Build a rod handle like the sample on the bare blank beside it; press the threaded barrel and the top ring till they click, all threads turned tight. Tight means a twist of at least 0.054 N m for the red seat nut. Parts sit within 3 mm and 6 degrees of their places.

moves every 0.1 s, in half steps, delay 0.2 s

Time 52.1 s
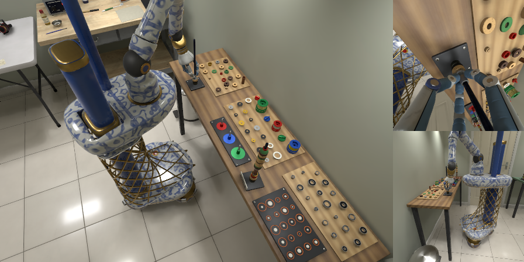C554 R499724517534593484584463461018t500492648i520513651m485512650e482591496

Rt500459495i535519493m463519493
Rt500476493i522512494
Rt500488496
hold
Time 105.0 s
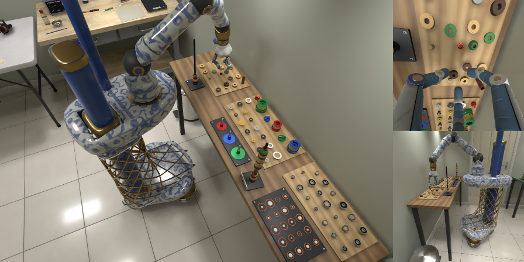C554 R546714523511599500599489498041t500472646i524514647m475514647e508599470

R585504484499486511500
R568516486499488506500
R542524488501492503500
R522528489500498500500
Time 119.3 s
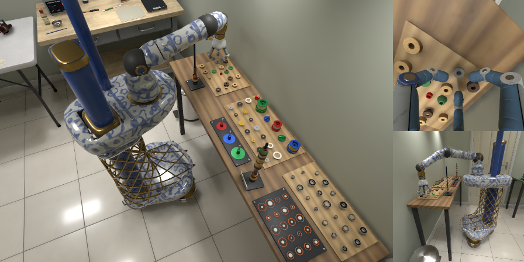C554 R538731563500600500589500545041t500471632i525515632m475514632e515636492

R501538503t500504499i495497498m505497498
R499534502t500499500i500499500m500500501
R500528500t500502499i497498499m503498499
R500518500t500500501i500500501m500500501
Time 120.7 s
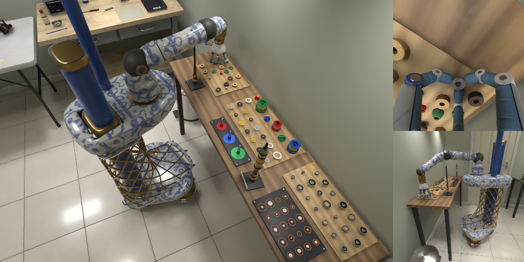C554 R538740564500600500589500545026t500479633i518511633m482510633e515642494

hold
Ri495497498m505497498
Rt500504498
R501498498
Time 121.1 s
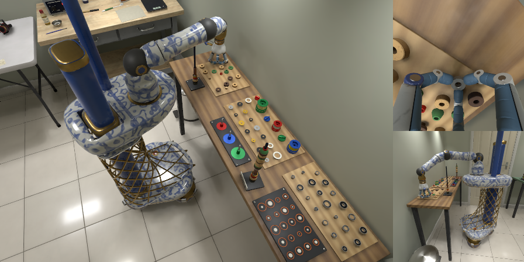C554 R538740564500600500589500545021t500481631i516509631m484509631e515642494

R501486498
R500472500
R497454496500502500500e505474487
R493442492500506500500
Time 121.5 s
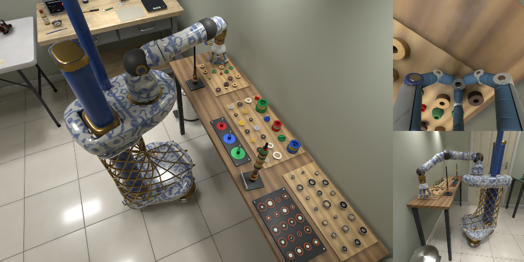C554 R538739564500600500589500545021t500481631i516509631m484509631e515641494

R485428481500510500500
R476418472499514502500
R469412461499520502500
R463412454499526502500e493416449
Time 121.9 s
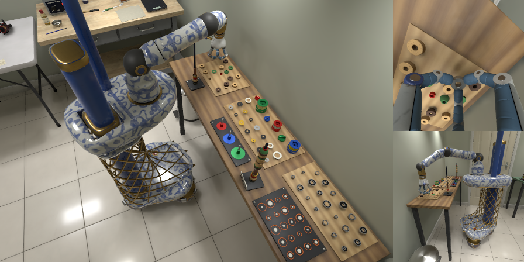C554 R536727562500600500591499542021t500481631i516509631m484509631e516632490

R460410452499530502500e488418446
R459410449499530502500e480418447
R459412449497532501500e471418448
R457412448497534501500e463420449
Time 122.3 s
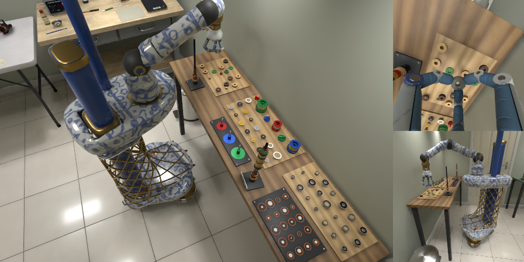C554 R529709553500600501597499525021t500481631i516509631m484509631e514614479

R459410449498534504500
R461408450498532504500
R461410450499532502500
R460410452499532502500e438434450
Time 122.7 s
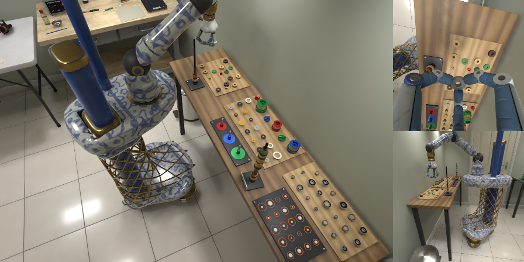C554 R520690542501600501600499502021t500481631i516509631m484509631e506596468

R460410452499530502500e434440450
R460410452499530502500e425444454
R460414452499528502500
R463422454499526502500
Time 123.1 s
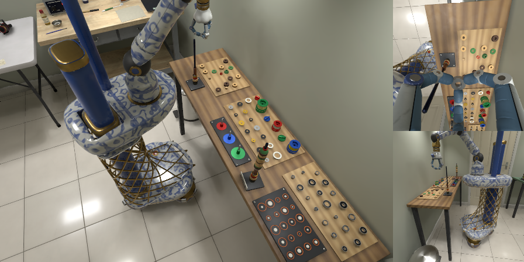C554 R512671532501600501598499480021t500481631i516509631m484509631e493582457

R468442454498522504500
R475466457498518504500
R486494466499510502500e457486487
R496514478
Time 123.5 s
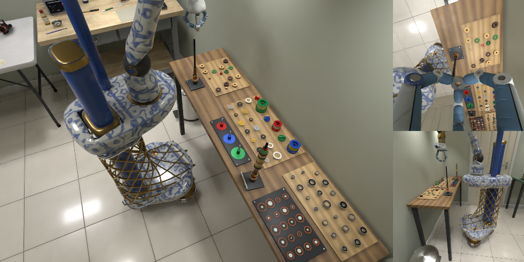C554 R504656522501600501592500462021t500481631i516509631m484509631e473571449

R502518488
R501512494
R499506497
hold
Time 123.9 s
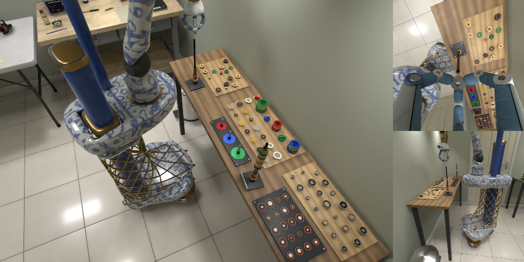C554 R502657516500600500591500458021t500481631i516509631m484509631e467569447

hold
hold
R500516500
R500532500
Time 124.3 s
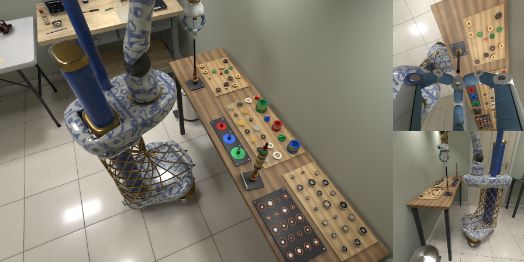C554 R502658516500600500591500458021t500481631i516509631m484509631e468569447

R500538500
R500534500
R500526500
R500518500
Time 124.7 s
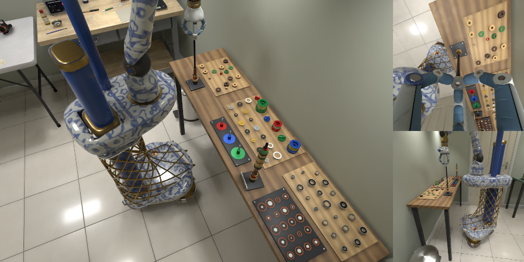C554 R502664516500600500591500458021t500481631i516509631m484509631e470570448

R500512500
R500510500
hold
R500502500
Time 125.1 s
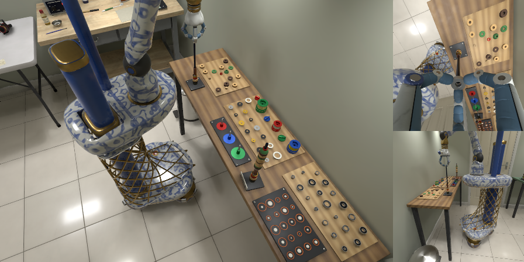C554 R502668516500600500591500458021t500481631i516509631m484509631e473571448

hold
hold
R497512501497500496500
R495522502497500494500
R494524503495500488500t500502499i496497497m504498498
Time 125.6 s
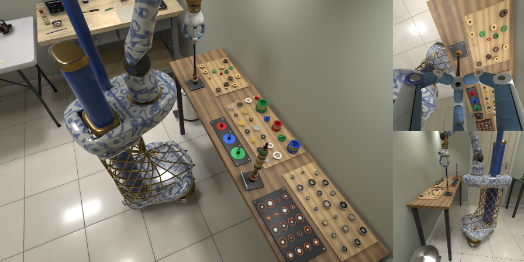C554 R502668516500600500591500458021t500481631i516509631m484509631e473571449

R493518505494500486500t500502499i495496497m505497497
R493516505493500483500m506497497
R493516505491500482500
R490518506490500481500m506495496
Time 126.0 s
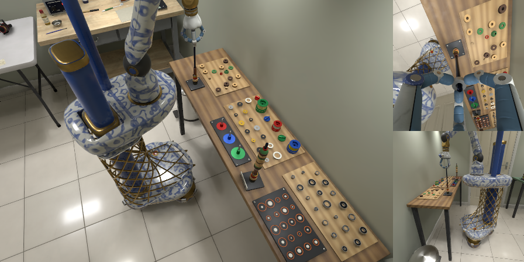C554 R502673516509600496590490458022t500482631i516510631m483510632e472571452

R490518506491500479500
R492518503491500477500t500501500m506495496
R492520503490500477500
R494524503488500476500
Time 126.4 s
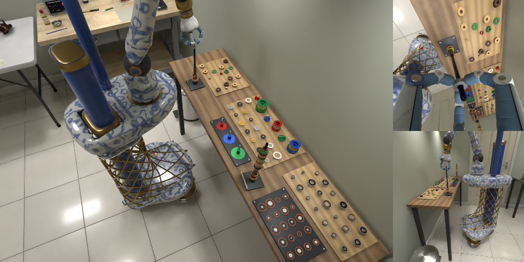C554 R501677516522597489588475459022t500483630i517510632m483512632e471571457

R495530502488500476500
R495552502492500480500e542528549
R494578503496500487500i493496496e558540557
R496594503497498494500e561550564
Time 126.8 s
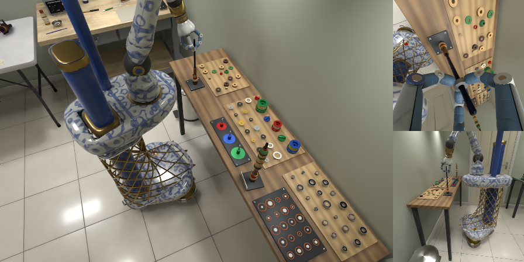C554 R502682516538591482582458461022t500484630i518510632m483512632e473573464

R494598503e556554565
R494590503e546552558
R495576502502500501500e537546546
R495554502
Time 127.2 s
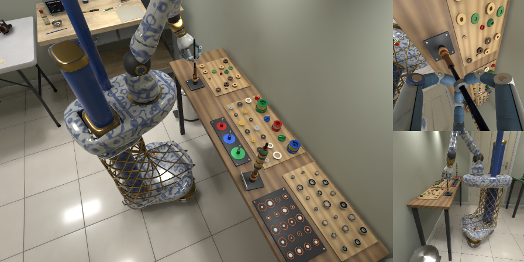C554 R502701517542589480580453463022t500484630i517510632m482511632e485582477

R495536502
R495518502
hold
hold
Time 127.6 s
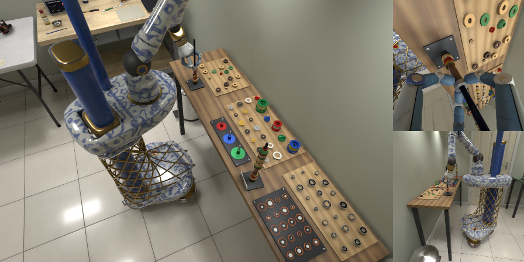C554 R502712517542589480580454462023t500484630i517511632m482511632e491590484

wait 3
Ri494496496m507495496
Rt500492508i501500504m500499504
Rt500472517i520511515m480510515
Rt500453517i539522516m462521516
R500500500t500449508i547527508m453527508
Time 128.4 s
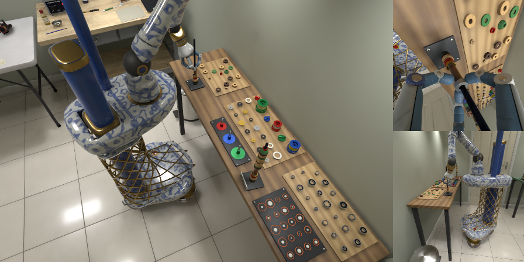C554 R501712517542589480580454462028t500479635i519511635m481512635e491590485

Rt500465500i534520500m466520500
Rt500482498i518510497m482511497
Rt500491498i507504498m493504498
hold
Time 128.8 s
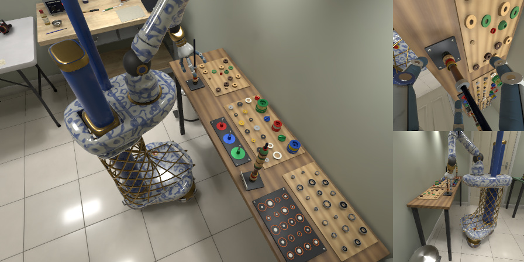C554 R501712517542589481580454462137t500424648i566539648m433539648e491590485

Rt500497499
R497500501t500506500i498499500m502499500
R487498507t500513500i493496500m507496500
R475494514t500512500i490494500m510494500
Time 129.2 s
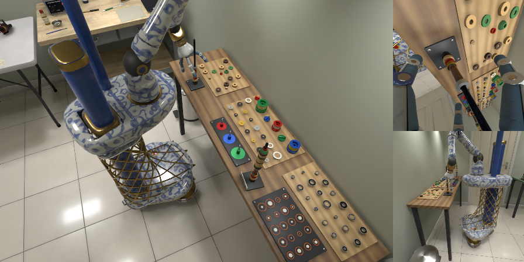C554 R501712517542589480580454462142t500418647i570541647m430541647e491590485

R460492524t500509499i491495499m509495499
R454494537501498503500t500506499i491495499m509495499
R456498558502492505500t500505500i491495500m509495500e496518529
R468502578504486509500t500504500i490494500m510494500e505526530
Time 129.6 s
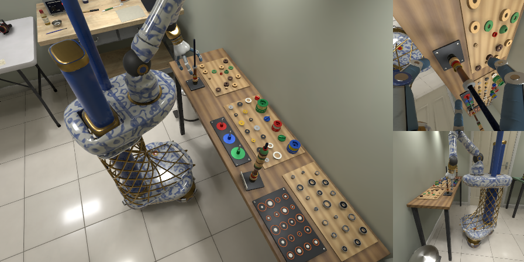C554 R495711521541589481581454462120t500433646i559534647m441534647e489590487

R497508591504480513500t500505500i489494500m510494500e520532522
R526514593507474517500t500507500i490494500m510494500e533538510
R558516582507470517500t500508500i490494500m510494500e547538493
R580514567507466517500t500508500i490494500m510494500e554538479
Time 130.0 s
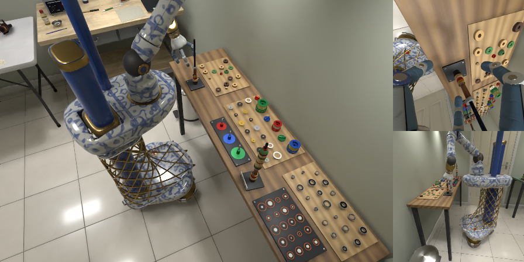C554 R491712538536592487588461471097t500439646i547527647m453528647e490595494

R597512553504466518500t500508500i490494500m510494500e559540470
R605512541505468516500t500508500i490494500m510494500e560544468
R608510539503468515500t500510500i490494500m511494500e557550469
R609510537503468515500t500512500i490494500m510494500e551558475
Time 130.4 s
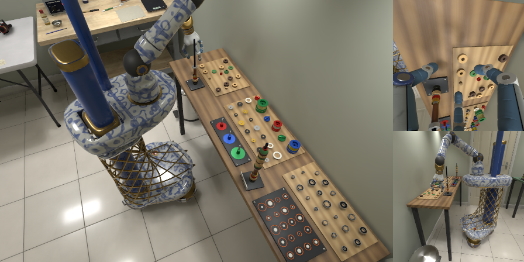C554 R504715550527596495596473489076t500448646i537521647m463521647e501604491

R608510539502468514500t500512500i495497500m505497500e546568486
R606510540501468512500t500512500i496498500m504498500e537574499
R601514539501472512500t500505500e527580514
R591518538499474511500t500502499i493496498m507496498e513584527
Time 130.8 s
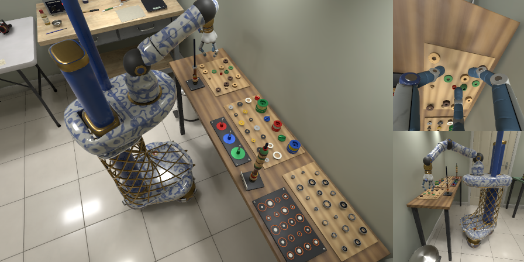C554 R527717559516599501598484511050t500462646i526515647m474515647e512617486

R575524530498480508500t500502500i499500500m501499500
R558530519500486504500t500502500i498499499m502499499
R538530504502492501500t500507499i494496498m506496498
R521526495t500501500i502501500m498501500
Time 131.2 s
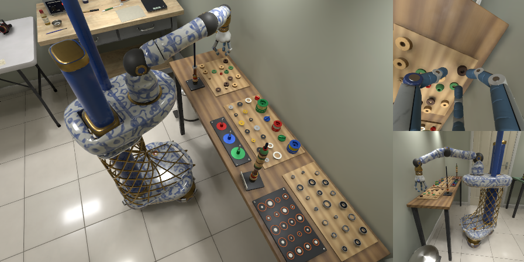C554 R545721566506600501595494529039t500468646i522513646m478513646e515634492

R511518492t500501500i500500501m499500500
R507512495t500500501i505503502m495503502
Rm497502501
hold
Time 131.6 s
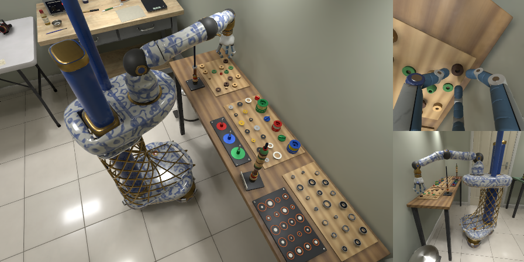C554 R550726566505600502594494532036t500471646i521512646m479512645e515640494

hold
R500514500
R499530502
R497536501
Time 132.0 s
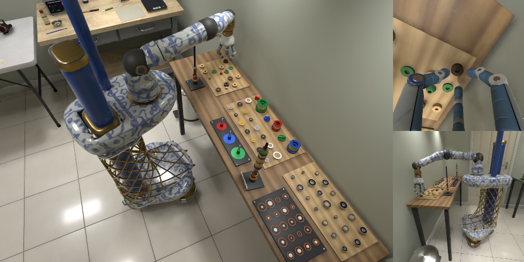C554 R551727566506600502594494532040t500472647i524514647m476514647e515641493

R498532499
R501524498
R500518500
hold
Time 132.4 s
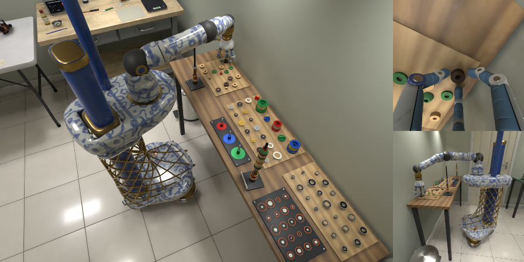C554 R551734566506600502594494532040t500472647i524514647m476514647e515645495

R500502500
hold
hold
R500500500t500502500i497498500m502499500
R500498500t500508500i492495500m507496500
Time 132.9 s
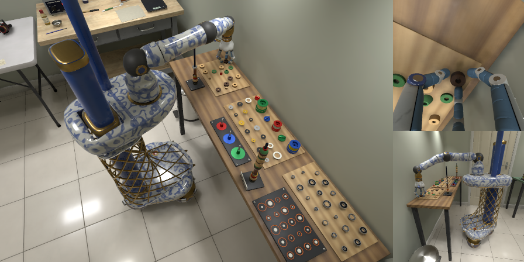C554 R551736566506600502594494532040t500472646i524514647m476514647e515646495

Rt500511500i489494500m510494500
Rt500512500i489494499m510494500
Rt500501499i497498498m502499498
Rt500504497i492495495m508495495
Rt500509495i487492492m513492492
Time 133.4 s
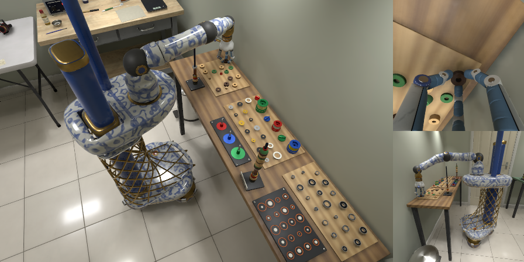C554 R551735566506600502594494532027t500479648i518511648m481511648e515646495

Rt500511495i486492492m514492493
R500496500
R500484500
R498470499
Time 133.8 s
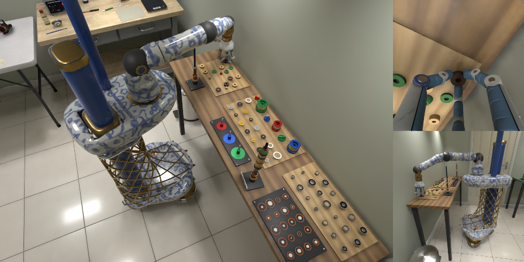C554 R551736566506600502594494532026t500479647i517509647m481510646e515646495

R496452495499502502500
R489438490499504502500e507458479
R477426479499510502500e511442465
R466418466499514502500
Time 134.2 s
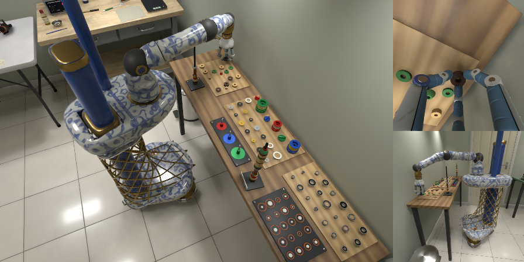C554 R550730565506600502595494532025t500479646i517509646m481511646e515641494

R457412457499518502500
R450410453498522504500
R447412450498524504500e489416444
R445414449498524504500e484420444
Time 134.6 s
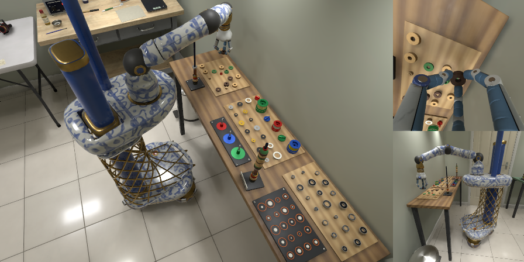C554 R544713559505600502597494523025t500479646i517509646m481511646e517626485

R445414446498526504500e477420445
R445412446498528504500e470422446
R446412447498528504500
R445412449500528504500
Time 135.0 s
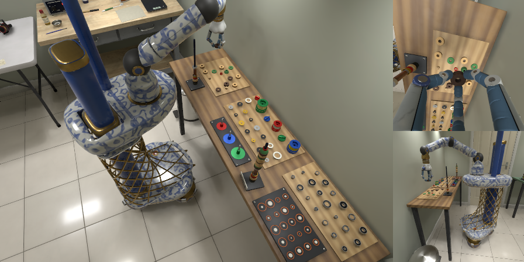C554 R534697550505600501600495508025t500479646i517509646m481511646e513607473

R447410450500526504500
R447410450498526504500e445436451
R447410450497526505500t500511495i487493494e440442451
R446412452500524504500e433444451
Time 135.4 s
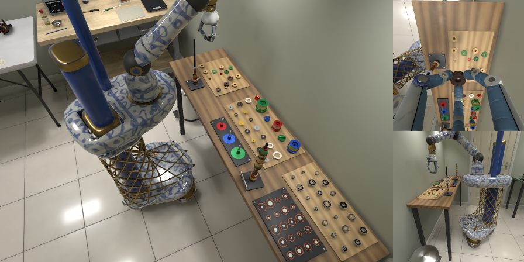C554 R521676538503600501599497486025t500479646i517509646m481511646e503591461

R447414450500524504500e426446452
R449422451500522504500e421450457
R455440452500520504500e426462459
R462460455500516504500e440474464
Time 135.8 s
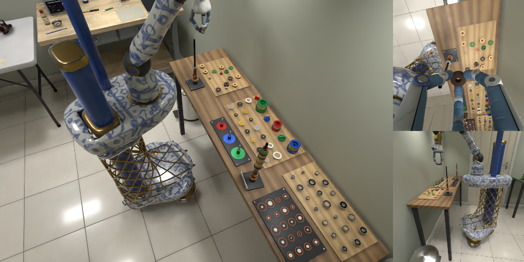C554 R510658527502600500595498468025t500480646i517510647m481511646e488578450

R477490466
R493516478499504502500
R502520488
R502514492499500502500
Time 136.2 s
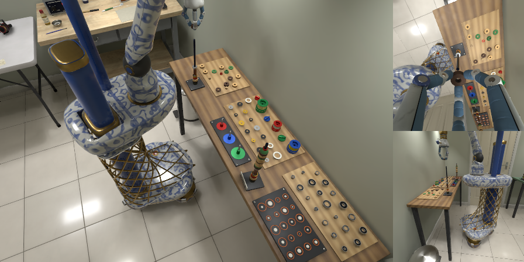C554 R502650518500600501591500458025t500480646i517510647m481511646e475572442

hold
hold
hold
Rm513491493
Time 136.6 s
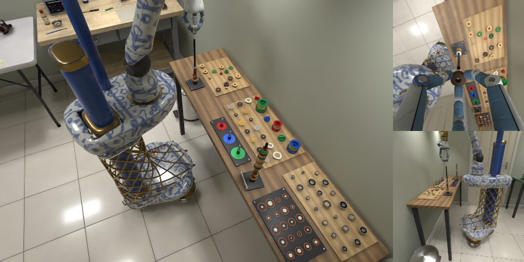C554 R502653516500600500591500457025t500480646i517510647m481511646e475572441

R500502500
R500518500
R500534500
R502538501
R502536501
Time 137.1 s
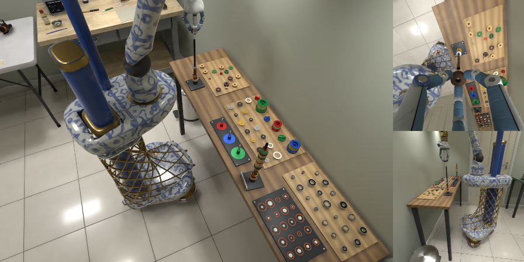C554 R502655516499600500591500458025t500480646i517510647m481511646e476572442

R500528500
R500518500e511504501
R500512500e509504500
R500512500e506502501
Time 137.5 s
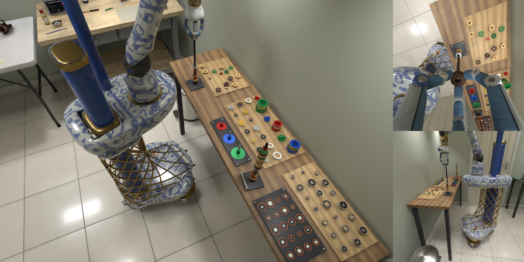C554 R502662516499600500591501458025t500480646i517510647m481511646e478573443

Re502502501
hold
hold
hold
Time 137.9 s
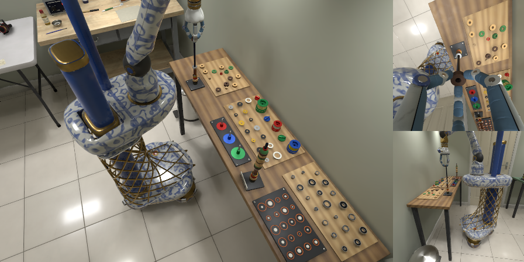C554 R502664516499600500591501458025t500479646i517510647m481510646e479574444

R497512501499500497500
R495524502497500494500
R494528503495500488500
R491526504494500486500
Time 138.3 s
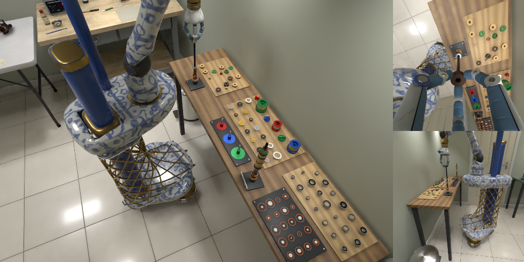C554 R502666516501600500591499458025t500480646i517510647m481510646e479574444

R491524504493500483500
R491524504491500482500
R491524504491500479500
R491526504490500477500
